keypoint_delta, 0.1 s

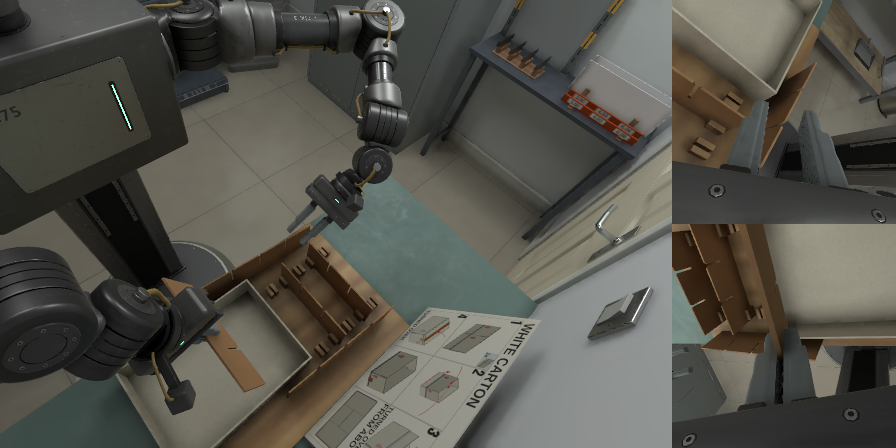R -106 576 156, 28 92 25, -68 38 -63, 2. L 25 651 389, -64 57 -51, -77 -44 47, 26. Base. Camera 852, 13 83 54, 99 -16 0

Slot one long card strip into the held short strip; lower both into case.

R518489517455522461446510452 L503505530516538525513518509 B500500500
